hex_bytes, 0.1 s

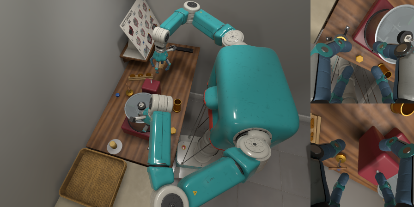R -11 740 708, -5 100 -3, -36 -5 -93, 68, tips 0 -41 123, 41 0 123, 0 41 123, -41 0 123. L -66 685 318, -28 95 14, -84 -31 44, 46, tips 0 30 123, 30 0 123, 0 -30 123, -30 0 123. Base. Camera 1885, -5 85 52, 100 5 0

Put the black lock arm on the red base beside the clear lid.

8006F38748197F485876A800800800800800800800800800800800800800800800800800800A31800800800800800800800800800800800800800800800
